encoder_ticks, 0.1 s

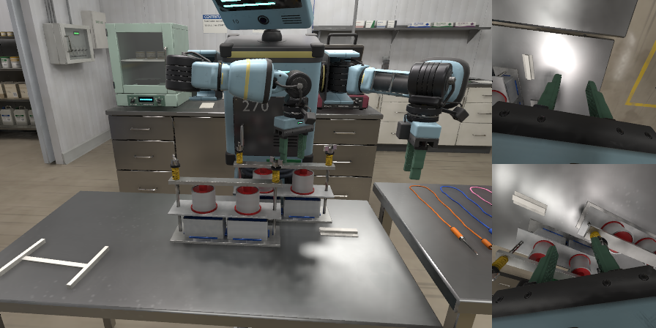R joints 107 2 -95 100 97 -85 60, 334 71 275, -1 -1 -100, 61 -80 0, 56. L joints 96 51 -77 88 87 -100 -60, 503 340 306, 0 0 -100, 99 -11 0, 42. Torso joints 509. Base. Camera 1237 8 587, -93 -8 -35, -8 100 0
3260,2075,972,3184,3148,1082,2726,56,3139,2634,1174,3052,3041,907,1363,42,509,0,0,2048

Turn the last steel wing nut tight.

3261,2135,967,3234,3141,1086,2587,56,3137,2632,1173,3051,3041,908,1363,42,509,0,0,2048
